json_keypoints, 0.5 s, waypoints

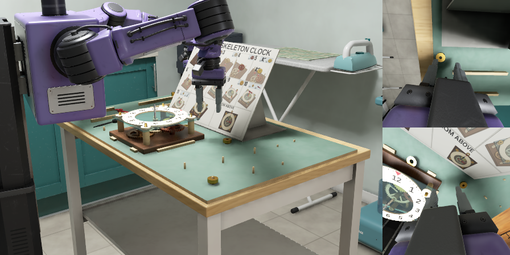R 476 -27 112, 0 0 -100, 81 -58 0, 46. L 630 394 61, 0 -18 -98, -100 -6 1, 41. Base. Camera -138 -1334 501, 37 88 -30, 92 -40 -2
{"right": {"points": [475.8, -27.3, 231.5, 448.7, -7.5, 111.6, 502.7, -46.1, 111.4]}, "left": {"points": [629.0, 414.7, 179.0, 599.2, 391.8, 61.1, 660.0, 395.3, 60.7]}, "base": [0.0, 0.0, 0.000]}

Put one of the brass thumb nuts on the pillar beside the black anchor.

{"right": {"points": [507.0, -84.4, 179.4, 489.0, -57.0, 59.3, 524.2, -113.3, 59.6]}, "left": {"points": [643.8, 416.1, 177.2, 615.0, 391.3, 59.4, 675.8, 394.9, 59.5]}, "base": [-0.1, 0.0, 0.000]}
